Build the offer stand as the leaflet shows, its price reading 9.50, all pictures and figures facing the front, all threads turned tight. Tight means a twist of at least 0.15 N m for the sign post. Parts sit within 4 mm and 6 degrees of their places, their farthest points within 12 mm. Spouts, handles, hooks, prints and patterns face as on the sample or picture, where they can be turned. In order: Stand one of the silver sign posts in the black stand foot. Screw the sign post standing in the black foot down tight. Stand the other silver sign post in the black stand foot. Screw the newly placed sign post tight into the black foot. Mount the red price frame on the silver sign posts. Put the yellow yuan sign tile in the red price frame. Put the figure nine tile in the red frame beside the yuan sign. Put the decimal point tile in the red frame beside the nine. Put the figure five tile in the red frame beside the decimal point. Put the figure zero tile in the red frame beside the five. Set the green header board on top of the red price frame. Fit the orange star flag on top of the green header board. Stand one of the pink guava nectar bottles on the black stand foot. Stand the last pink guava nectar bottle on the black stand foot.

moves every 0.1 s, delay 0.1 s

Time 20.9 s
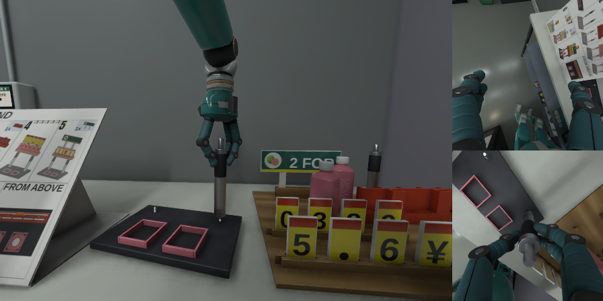C506 R498515340499600501573500569019t500482645i512517646m488518646e481439269 L394464224464587535545483588126t500575645i512426647m488426647e407447137 E454506

hold
R498499501
R498500500
R499500498
R500500498
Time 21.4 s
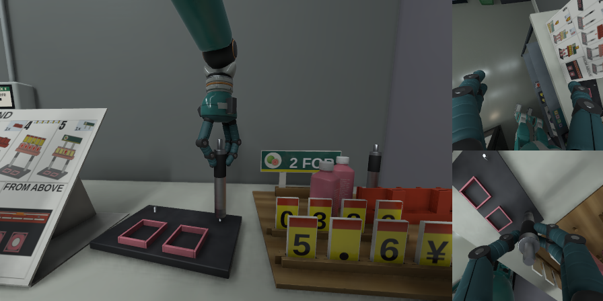C506 R497516340499600501573500569019t500482645i512517646m488518646e481440269 L394464224464587535545483588126t500575645i512426647m488426647e407447137 E454506

R500500499
hold
hold
R500500500
R500502500
R501503500
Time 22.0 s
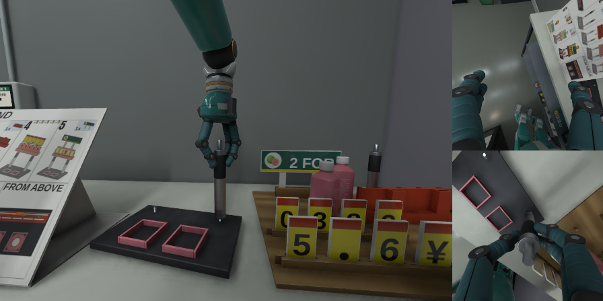C506 R497516340499600501573500569019t500482645i512517646m488518646e481440269 L394464224464587535545483588126t500575645i512426647m488426647e407447137 E454506

R501504499
R500504499
R500505500
R500499500
hold
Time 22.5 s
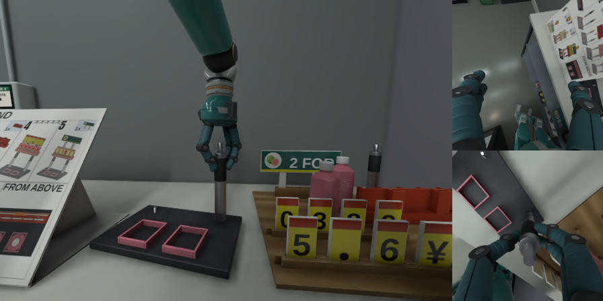C506 R497518340499600501573500569019t500482645i512518646m488518646e481441270 L394464224464587535545483588126t500575645i512426647m488426647e407447137 E454506

hold
R500499499
hold
hold
R499499499499524500500
R499500500499547500500t500515493i500488496m500486494
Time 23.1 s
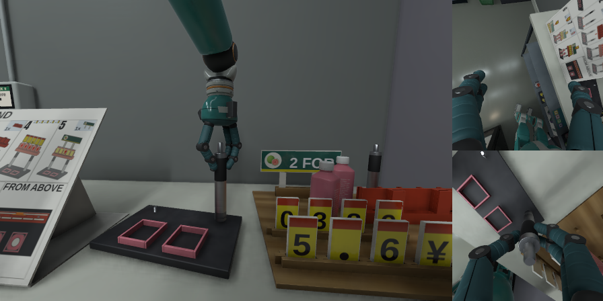C506 R497518340499600501581500558019t500482645i512518646m488518647e480442269 L394464224464587535545483588126t500575645i512426647m488426647e407447137 E454506

R499500500499555500500t500516493
R499499500499556500500
R500499500499557500500
R500500499500557500500e497509499
R500499499500556500500
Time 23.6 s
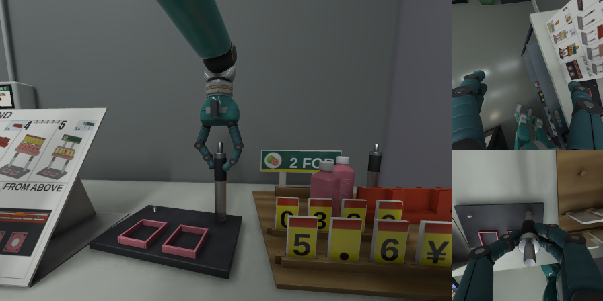C506 R497518340500600500591500458019t500482645i512518646m488518646e478448269 L394464224464587535545483588126t500575645i512426647m488426647e408447137 E454506

R500499499499555500500
R500500499499556500500
R500500499500556500500
R500499498500556500500e498507499
R500499498500556500500
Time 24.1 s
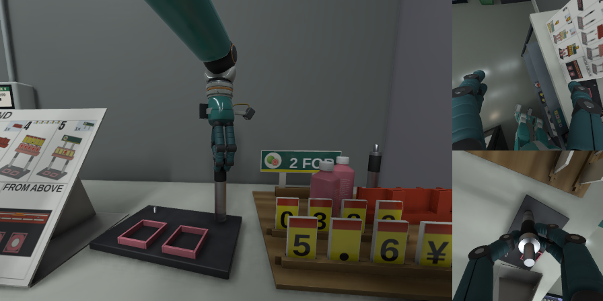C506 R497518341500600500519500402019t500482645i512517646m488517646e476453269 L394464224464587535545483588126t500575645i512426647m488426647e407447137 E454506

R500500499499556500500
R500499498499556500500
R500499498500556500500e498506499
R500499498500556500500
R500499498500555500500
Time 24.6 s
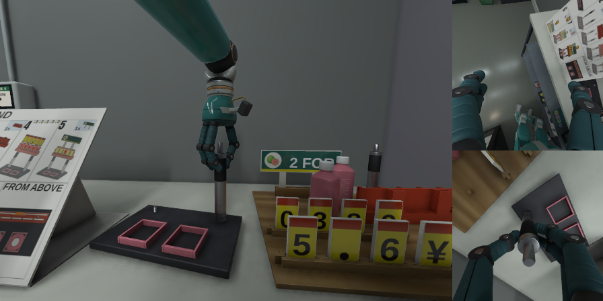C506 R498518340500600500424500435019t500482645i512517646m488517646e475457269 L394464224464587535545483588126t500575645i512426647m488426647e407447137 E454506

R499499498500556501500e499506499
R499500498500556501500
R499500498500556500500
R499499498499557500500e499505500
R499499498499556500500
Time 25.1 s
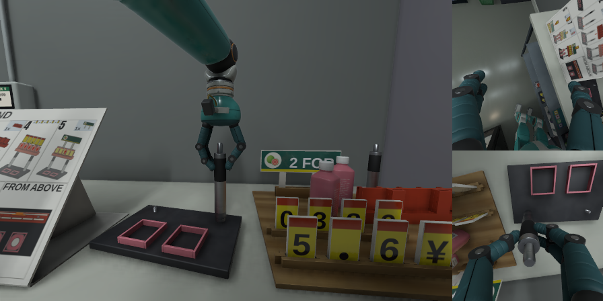C506 R498518340500600500406500534018t500482645i512517646m488517646e474462269 L394464224464587535545483588126t500575645i512426647m488426647e407447137 E454506

R499499499500555500500e499504499
R499499499500556500500
R499499499500557500500
R499499499500552500500e500504498
R499499499500533500500
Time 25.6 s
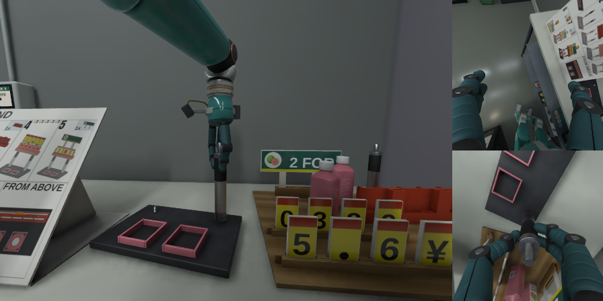C506 R498518340500600500491500600019t500482645i512517646m488517646e474465270 L394464224464587535545483588126t500575645i512426647m488426647e408447137 E454506

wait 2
R499499499500500500500
hold
R500500499t500512495i500491497m500490496
R500500499500499500500t500504499i500497499m500496499
R499500499500498500500t500499500i500501500m500501500
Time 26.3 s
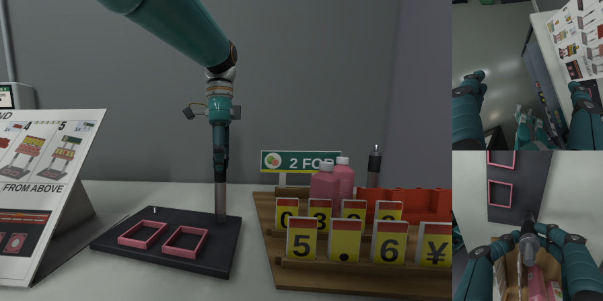C506 R497518340500600500502500600019t500482645i512518646m488518646e474465270 L394465224464587535545483588126t500575645i512426647m488426647e408447136 E454506

R499500499500497500500t500498500i500502500m500502500
R500500500500494500500t500496500i500503500m500503500
R500500500500476500500i500503500m500503500
R500500500500457500500t500497500e500495499
R501500500500447500500
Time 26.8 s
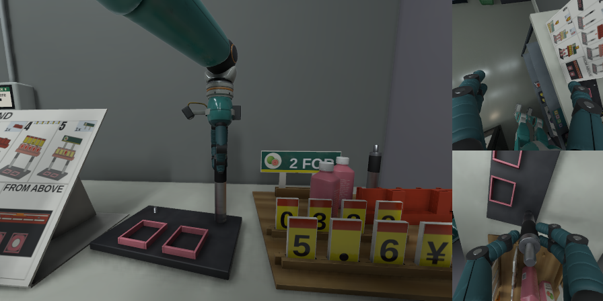C506 R497518340500600500484500599026t500478645i512521647m488521646e474465270 L394465224464587535545483588126t500575645i512426647m488426647e408447137 E454506

R501500501500443500500i500501500e501493500
R500499501501442500500t500499500i500501500
R500500500500442500500m500501500
R501501500500443500500t500499500e501493501
R500500501500442500500
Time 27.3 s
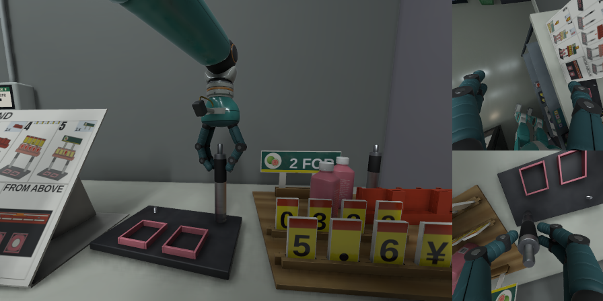C506 R498518340500600500407500536029t500476645i512523647m488523646e474462269 L394465224464587535545483588126t500575645i512426647m488426647e408447137 E454506

R500499501500442500500
R500499501500442500500e502491500
R500500501500443500500
R499500501500442500500
R499501500500442500500e501492500
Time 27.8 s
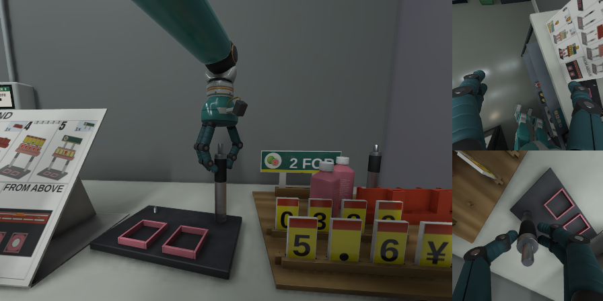C506 R498518340500600500433500426030t500476645i512523647m488523647e475458270 L394464224464587535545483588126t500575645i512426647m488426647e408447137 E454506

R499499500501443500500
R500499500500442500500
R500499500500442500500e503489500
R499500500500443500500
R499500500500442500500
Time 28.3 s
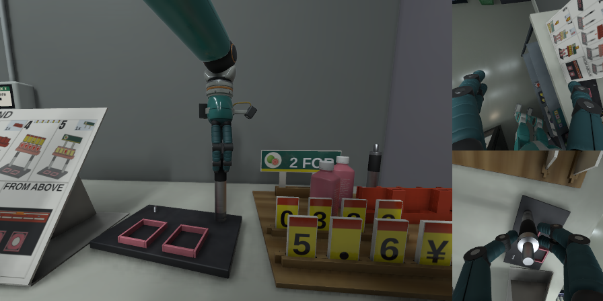C506 R497518340500600500524500403030t500476645i512523647m488523647e476453270 L394464224464587535545483588126t500575645i512426647m488426647e407447137 E454506

R499500499500442500500
R500500499500443500500e504488499
R500500499500442500500
R500500499500442501500
R500501499500443500500
